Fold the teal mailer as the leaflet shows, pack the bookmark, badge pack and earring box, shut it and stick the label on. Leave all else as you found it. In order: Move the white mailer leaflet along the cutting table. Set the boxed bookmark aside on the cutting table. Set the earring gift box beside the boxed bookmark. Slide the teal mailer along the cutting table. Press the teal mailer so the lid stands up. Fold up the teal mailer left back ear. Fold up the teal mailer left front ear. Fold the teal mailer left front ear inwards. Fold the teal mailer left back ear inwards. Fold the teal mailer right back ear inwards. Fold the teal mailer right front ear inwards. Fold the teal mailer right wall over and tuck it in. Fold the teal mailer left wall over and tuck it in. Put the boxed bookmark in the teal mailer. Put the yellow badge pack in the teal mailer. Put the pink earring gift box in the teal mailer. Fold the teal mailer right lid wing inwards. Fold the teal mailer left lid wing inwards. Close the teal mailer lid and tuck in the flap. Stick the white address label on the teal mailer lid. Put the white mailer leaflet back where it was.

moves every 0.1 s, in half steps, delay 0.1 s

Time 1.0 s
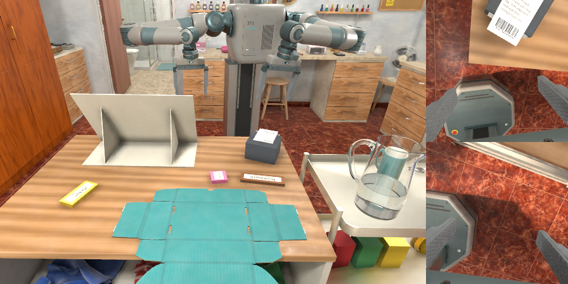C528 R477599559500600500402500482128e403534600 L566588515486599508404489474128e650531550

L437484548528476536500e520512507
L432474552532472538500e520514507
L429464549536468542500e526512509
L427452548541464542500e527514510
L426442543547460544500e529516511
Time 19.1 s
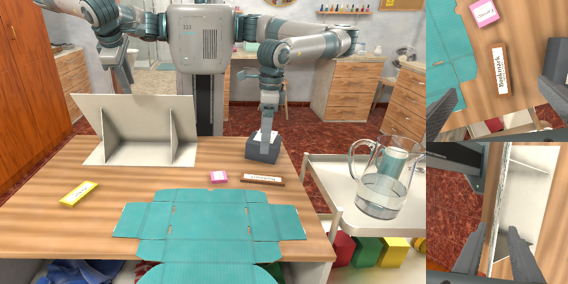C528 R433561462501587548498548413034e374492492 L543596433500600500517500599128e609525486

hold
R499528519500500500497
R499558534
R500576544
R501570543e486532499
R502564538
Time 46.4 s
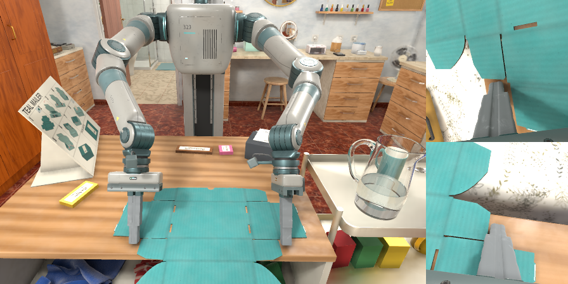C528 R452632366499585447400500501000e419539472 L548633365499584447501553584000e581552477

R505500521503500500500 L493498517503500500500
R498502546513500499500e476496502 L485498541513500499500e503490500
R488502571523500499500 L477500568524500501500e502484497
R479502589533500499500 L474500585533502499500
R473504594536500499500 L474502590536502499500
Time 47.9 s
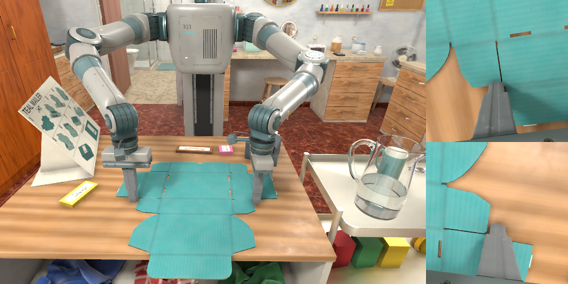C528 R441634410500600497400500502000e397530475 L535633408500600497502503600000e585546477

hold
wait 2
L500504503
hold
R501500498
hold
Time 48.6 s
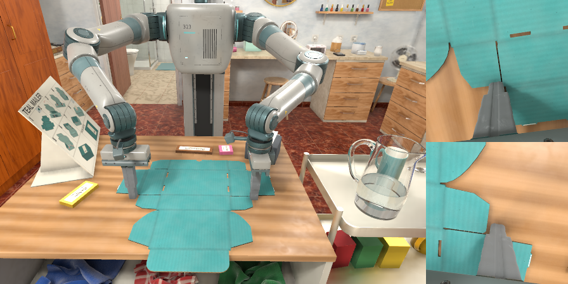C528 R440634412500600500400500502000e395530476 L534633410500600500502500600000e585546477

hold
hold
hold
R500490500e510496497 L502494501e492494497
R500474500e510480497 L502478501e492478497
R502452501e507462498 L500456500e494462498
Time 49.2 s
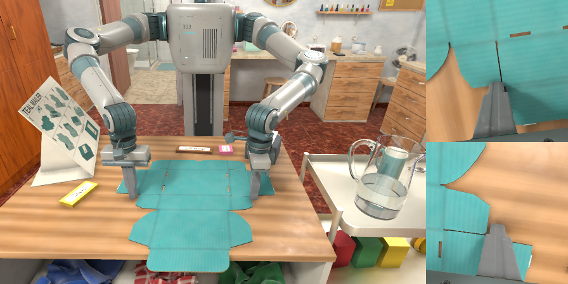C528 R440633412500600500400500502000e396530476 L534633411500600501502499600000e585546477

R500440503e504454498 L500438500e494452498
R499440504e506452499 L499436502e494450498
R498446503e507458498 L499444502e493452500
R500460503e512464497 L500460500e488458499
hold
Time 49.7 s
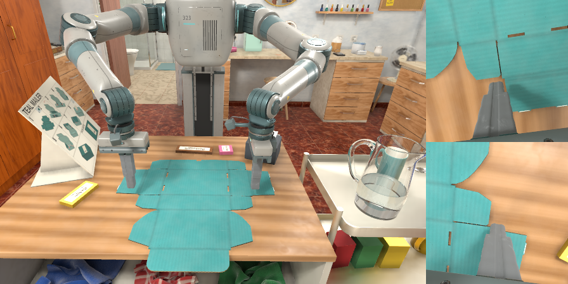C528 R440622412500600500400500502000e395520476 L534622410500600500502500600000e585537477

hold
hold
hold
hold
hold
R533502517492500501531 L505508496
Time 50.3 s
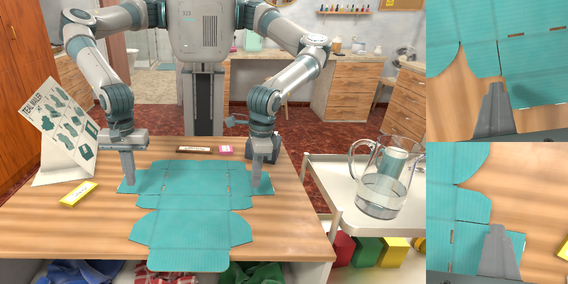C528 R440621412500600500400500502000e396517476 L534621410500600500502500600000e585533477

R568510533484500501540 L510520490
R597516544477500501540 L513530485
R604516547477500501540 L513534485
R604518547476500499540e545488486 L511536488
R604520547476500499540e556494484 L509538492
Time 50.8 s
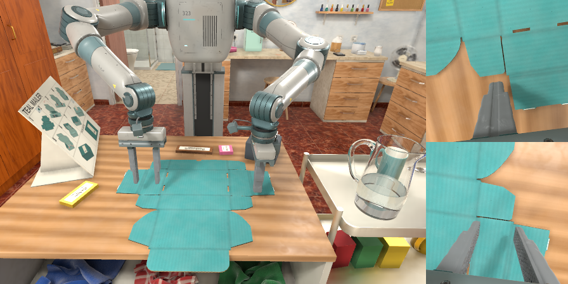C528 R453623418499599490400499502070e398515475 L536625408500600500502500600000e583536476

R597532544476500499540 L505534494497500500500
R585542540478500499515 L504532498
R556548529486500499500 L502526501
R528540513 L500520500
R506526505 L499512502
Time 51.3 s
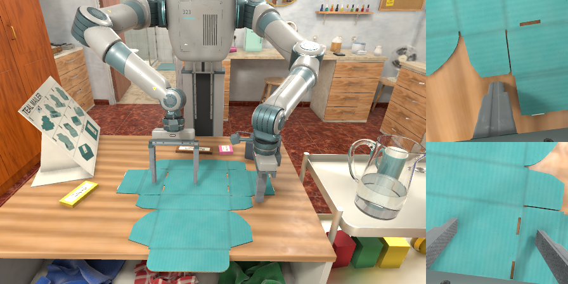C528 R472630426499597474400500502124e409516473 L538633406500600500502500600000e580539477

hold
hold
R498510503500500500500
hold
hold
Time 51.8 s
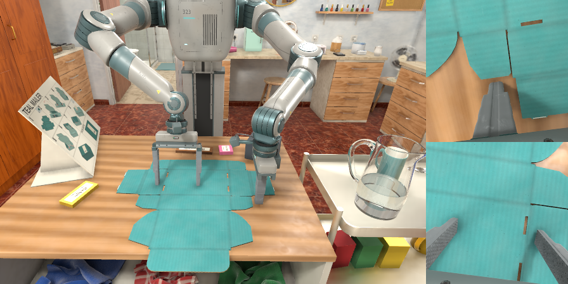C528 R473632426500596472400500502124e410518473 L538634406500600499502501600000e579540477

hold
R498516503 L488502503
R498522503 L478500503
R498524503 L473500503
L477500501
hold
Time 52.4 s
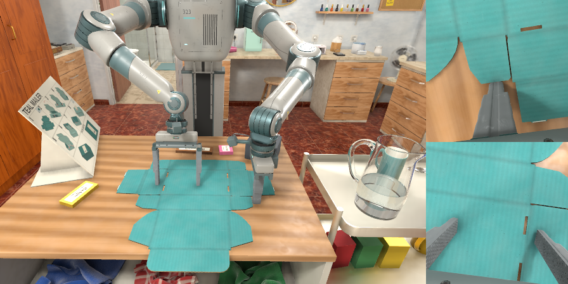C528 R473632426500596472400500502124e410519473 L536634407500600499502501600000e577541477

L487500501
L487498501501502506500
L489498502501502508500
L489496502501500516500
L487494501500500520500
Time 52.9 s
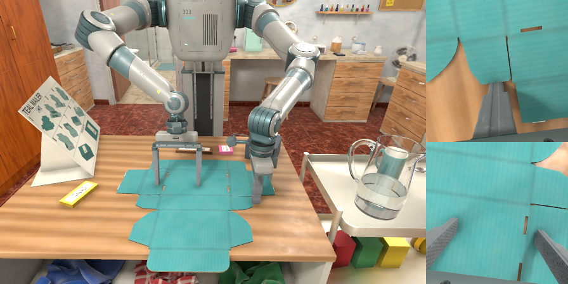C528 R473632426500596472400500502124e410519473 L536634407500600500502500600000e577541477

L487492501501500523500
L487490501499502524500
L487486501499502524500
L484482501501500523500
L493478500
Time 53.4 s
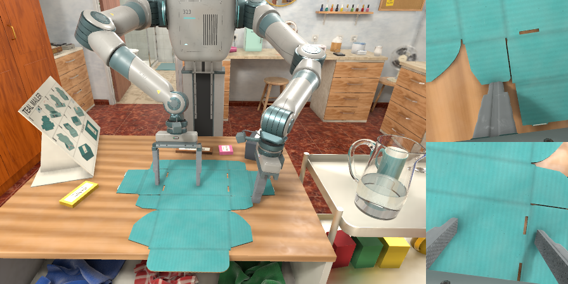C528 R473632426500596472400500502124e409519473 L534633407485599500502500600000e582543479

L493472500
L488466499
L483464500
L477464501
L473466503
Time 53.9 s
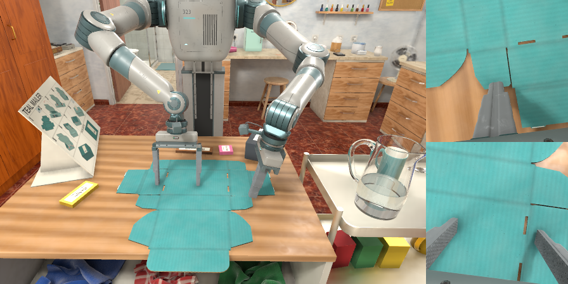C528 R473632426500596472400500502124e410519473 L532627407479598500502500600000e585541479

L466468502
L460472500e481482486
Re511514498 L454476501
L452482502
L446490502
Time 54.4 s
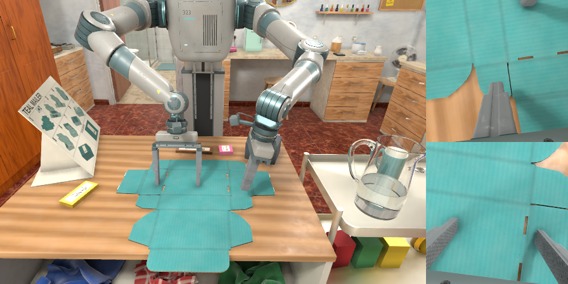C528 R473632426500596472400500502124e410519473 L525621407480598500502500600000e583538477

L442502502
L442514502
L443524503
L449534502
L454538501499500502500
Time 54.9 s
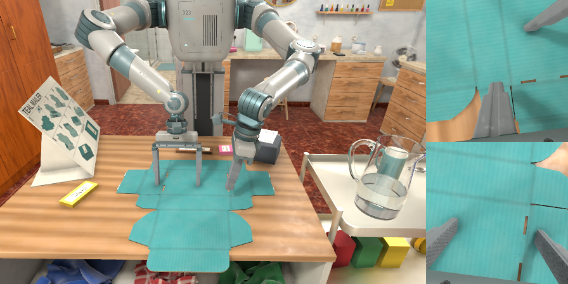C528 R473632426500596472400500502124e410518472 L513621407480598500502500600000e575538475

L464538501
L472538501
L482536501
L487530501
L496520499
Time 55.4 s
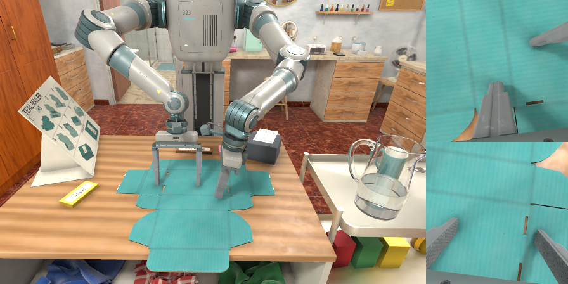C528 R473632426500596472400500502124e410518472 L506629407479598500502500600000e567543475

L497510500
hold
hold
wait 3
L501500498
L503502500
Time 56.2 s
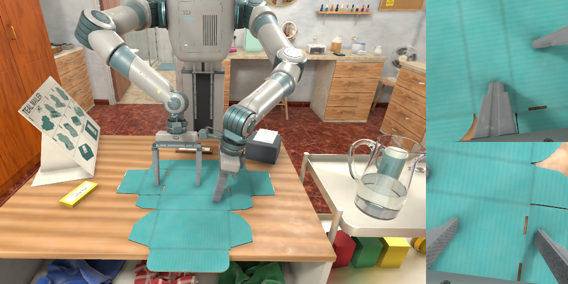C528 R473632426500596472400500502124e410518472 L505632407479598500502500600000e566545475

hold
hold
L501482498
L508466499501500498500
L544464498500500493500
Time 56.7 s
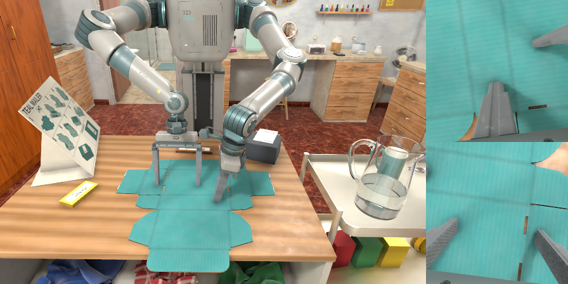C528 R473632426500596472400500502124e410518472 L505631407479598500502500600000e566545475

L587478497499500484500e543472499
L622492496499500477500e550474502
L632502496499500474500e548476503
L628518498501500476500
L617532497501500478500
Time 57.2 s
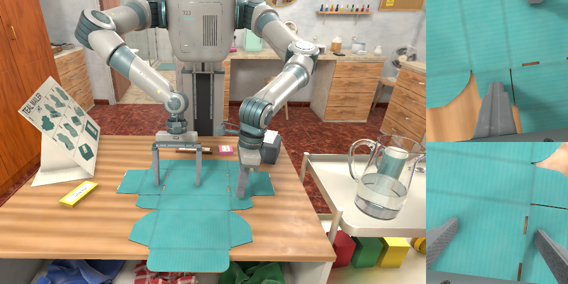C528 R473632426500596472400500502124e410518472 L525628406491600499502501600000e575539475

L580540499501500486500
L542540501
L510526500
hold
hold
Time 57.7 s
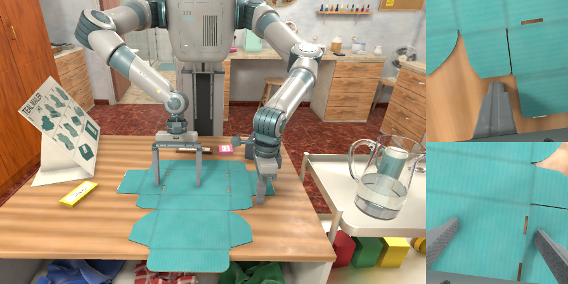C528 R473632426500596472400500502124e410518472 L538634406499600500502500600000e579541477

hold
R498526503 L484506501
R498528503 L472504501
L467504501
L470504500
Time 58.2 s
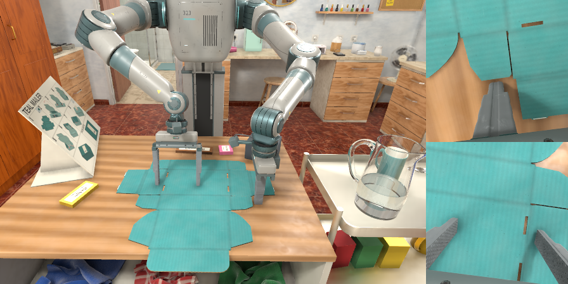C528 R473632426500596472400500502124e410518472 L536634406500600500502500600000e577541476

hold
L484504501
L484502501499500504500
L486500502501500508500
L486500502501500516500
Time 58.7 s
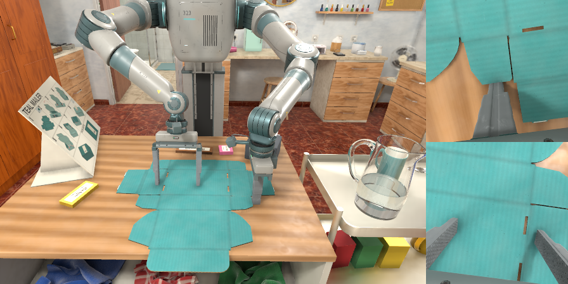C528 R473632426500596472400500502124e410518472 L535634406501600500502500600000e576541476

L484498501500502520500
L484496501499502524500
L484494501501500526500
L484490501501500526500
L483484500501500523500
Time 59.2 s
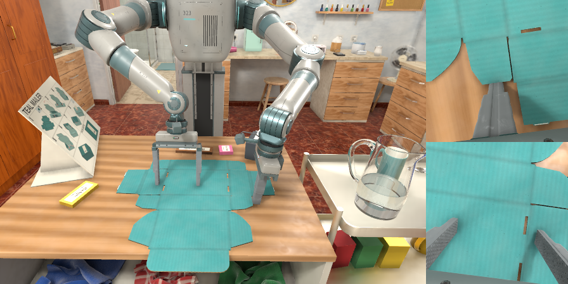C528 R473632426500596472400500502124e410518472 L535634406488599500502500600000e581543478

L482478501
L477470501
L473466503e501484496
L469464502e496480492
L467466501
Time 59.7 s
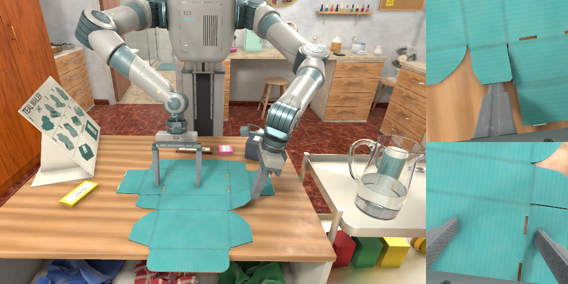C528 R473632426500596472400500502124e410518472 L533628406480598500502500600000e585542479

L464466501
L462468502
L459472502
L454478501
L450482500
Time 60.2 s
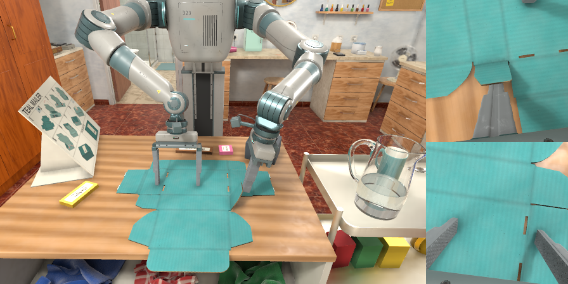C528 R473632426500596472400500502124e410518472 L526622406480598500502500600000e583538477

L444490501
L442498502
L442512502
L443526503
L449534502
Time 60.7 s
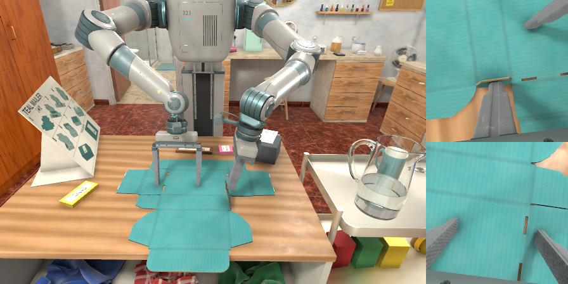C528 R473632426500596472400500502124e410518472 L514621407479598500502500600000e576538475

L454538501e454516496
L463540500
L470540500
L480538500
L487532501
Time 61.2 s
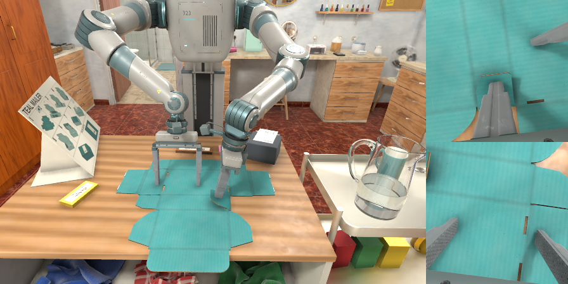C528 R473632426500596472400500502124e410518472 L506629407479598500502500600000e567542474

L494520501
hold
hold
L509480502
L522454501
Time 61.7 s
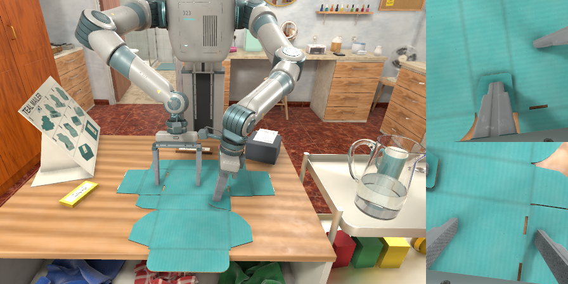C528 R473632426500596472400500502124e410518472 L505632407480598500502500600000e565544475

L544436498500500497500
L564436500499500494500
L585458513500500490500e567466507
L599478528500500490500e584476517
L594498554503500490500e593484526
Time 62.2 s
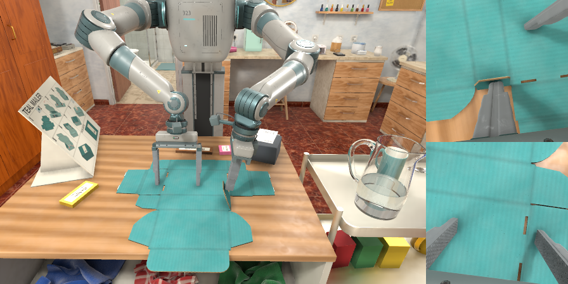C528 R473632426500596472400500502124e410518472 L516621408483599499502501600000e575538475

L582510578502500491500
L562514598502500491500
L546516609500500490500
L536518613501502488500
L529520616503502490500
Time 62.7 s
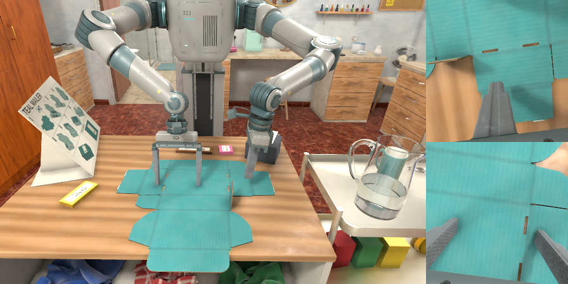C528 R473632426500596472400500502124e410518472 L531623425490600499502502600000e596536482

L526522616503500490500e555500533
L525524615502500491500
L524534609502500491500
L522544598502500491500
L515548568
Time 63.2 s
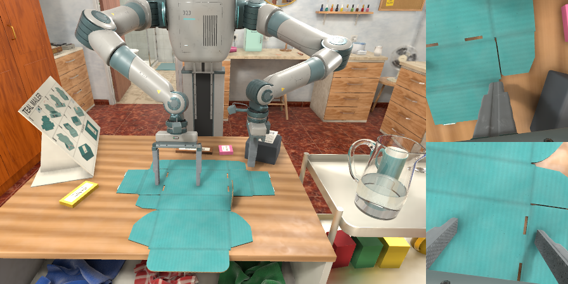C528 R473632426500596472400500502124e410518472 L537628450497600499502501600000e609537490

L505544534
L500528510
L494514501501500498500
L484504501
L474504501
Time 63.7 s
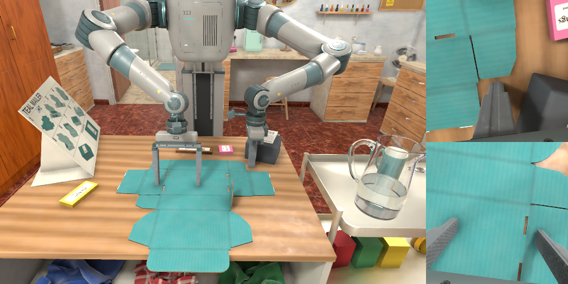C528 R473632426499596472400500502124e410518472 L538634456500600499502501600000e610541493

L470504500
L473504500
hold
hold
L486502499500500507500
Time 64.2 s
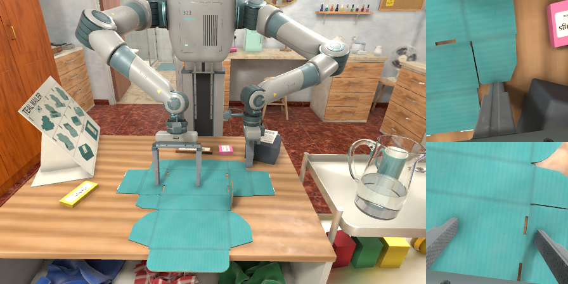C528 R473632426499596472400500502124e410518472 L536634456502600500502500600000e608541491

L486502499500500510500
L486500499501502516500
L486498499500502520500
L486496499501502526500
L484494498500500527500
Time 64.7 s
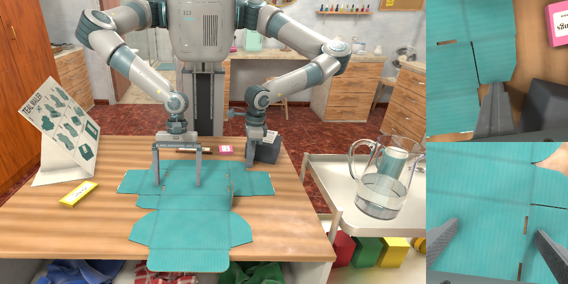C528 R473632426500596472400500502124e410518472 L536634456495600500502500600000e610541493

L484490498501500526500
L483484500501500523500
L481476499
L481470499
L486468499499500504500
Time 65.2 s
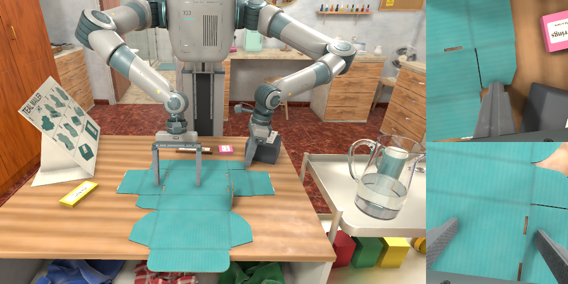C528 R473632426500596472400500502124e410518473 L534631456480598500502500600000e616542498

L483466500
L478466499
L473466500
R498528503 L467470501e481484479
L462474502
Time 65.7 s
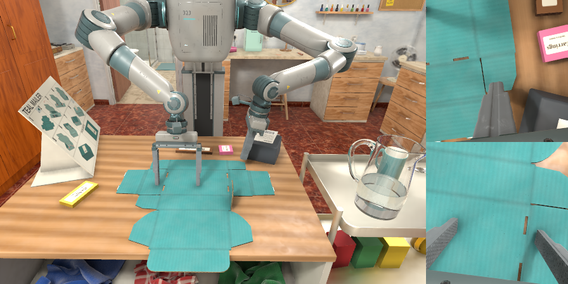C528 R473632426500596472400500502124e410518472 L530624456479598500502501600000e616539497

L456478500
L450484500
L444490501
L442498502
L443510500
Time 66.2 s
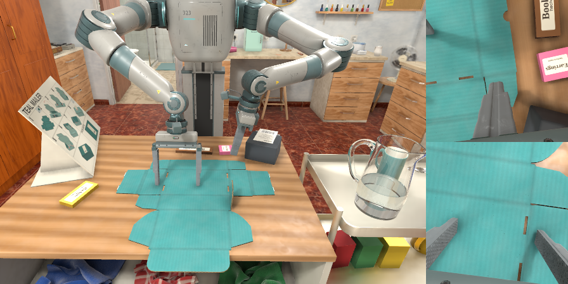C528 R473632426500596472400500502124e410518472 L520620456479598500502501600000e611538492

L444524501
L450534500
L456538502
L464540501
L470538500
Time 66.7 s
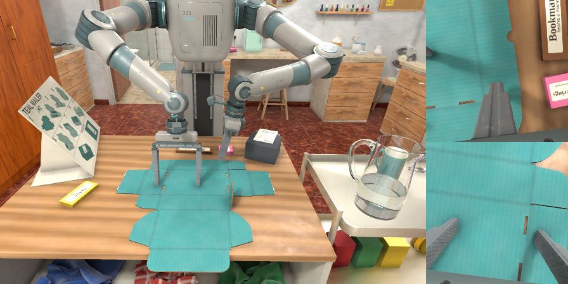C528 R473632426500596472400500502124e410518472 L509626456479598500502500600000e601542487

L478536499
L487530501
L493520500
hold
L500504500
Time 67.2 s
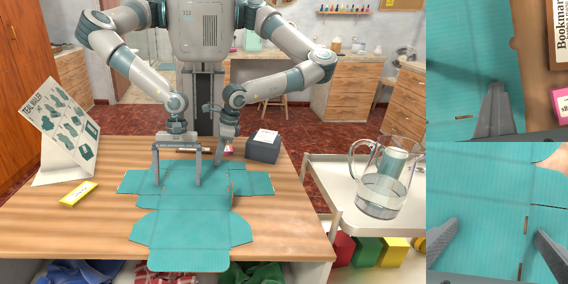C528 R473632426500596472400500502124e410518472 L506632457479598500502500600000e597547487

hold
hold
L500482500
L507466500501500498500
L544466498500500493500e524466501
L585478496501500486500
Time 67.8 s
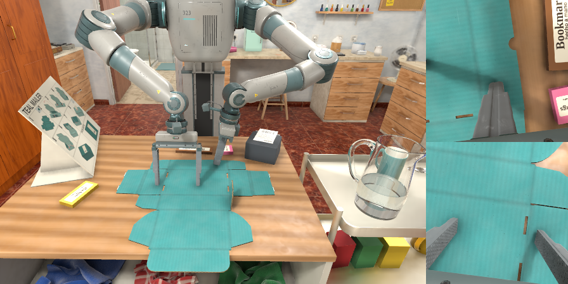C528 R473632426500596472400500502124e410518472 L506630457479598500502500600000e597546486

L620492496499500477500
L631502497499500474500
L628518498499500474500
L616532498501500478500
L578542498502500484500
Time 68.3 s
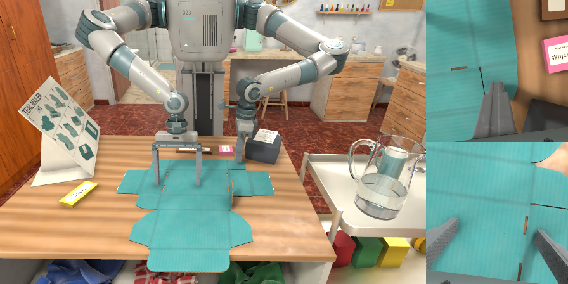C528 R473632426500596472400500502124e410518472 L528628456493600499502501600000e608539490

L540540500
L512528501
hold
hold
L487506498e487500491
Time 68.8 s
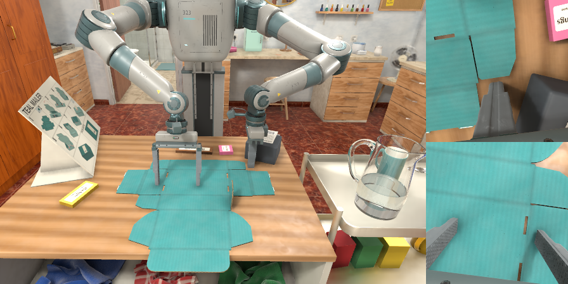C528 R473632426500596472400500502124e410518472 L538634456500600500502500600000e610541493

L474504498e479500485
L470502497
L471502499499500502500
hold
hold
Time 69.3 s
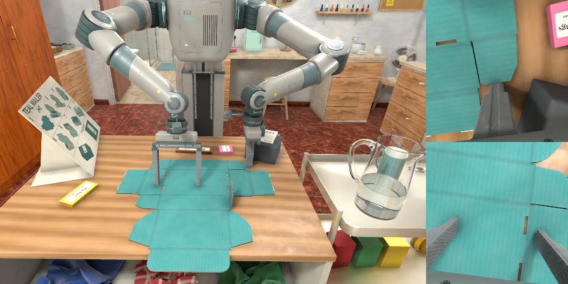C528 R473632426500596472400500502124e410518472 L536634456501600500502500600000e608540491

L486500499501500506500
L486500499500500510500
L486498499501500516500
L486496499500500520500
L486494499499500524500
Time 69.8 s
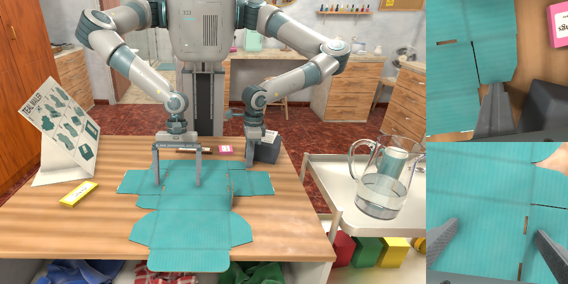C528 R473632426500596472400500502124e410518472 L536634456499600500501500600000e609541492

L486492499500500527500
L486488499499500524500
L484484498501500523500
L481478499
L478472499
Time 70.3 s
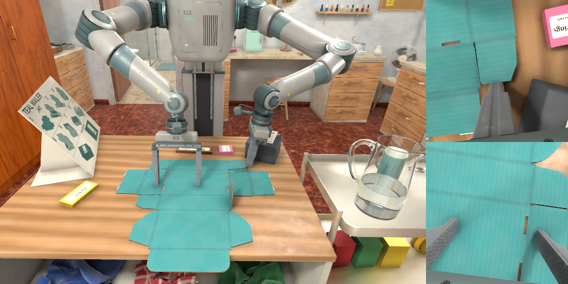C528 R473632426500596472400500502124e410518472 L536633456484599500501500600000e616541497

L473466500498502506500
L470464500
L467466501
L467468501
L462468502
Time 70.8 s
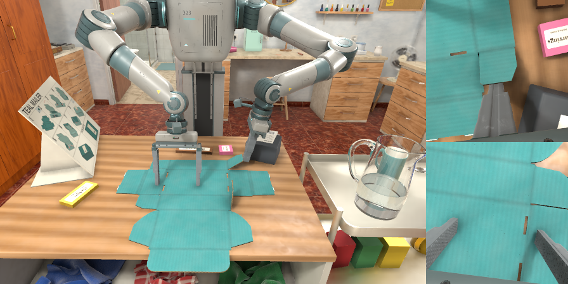C528 R473632426500596472400500502124e410518472 L532626456480598500502501600000e617539497

L457472501
L453476500
L450482500
L446490500e460500470
L443498500e457504471
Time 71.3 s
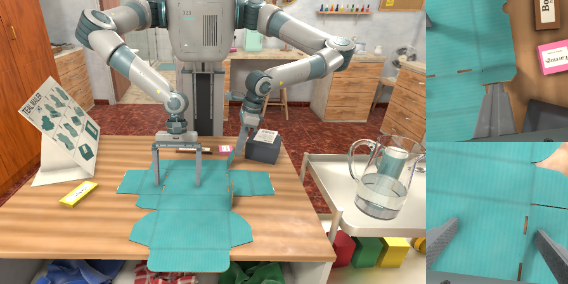C528 R473632426500596472400500502124e410518472 L524621456479598500502501600000e612538493

L442510502e454508471
L442522502
L449532502
L454538501
L463540500
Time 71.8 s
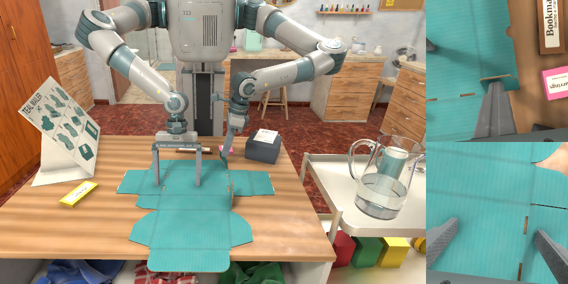C528 R473632426500596472400500502124e410518472 L512623456479598500502500600000e603540487

L470540500
L480536500
L488530499
L494522501
L497512500
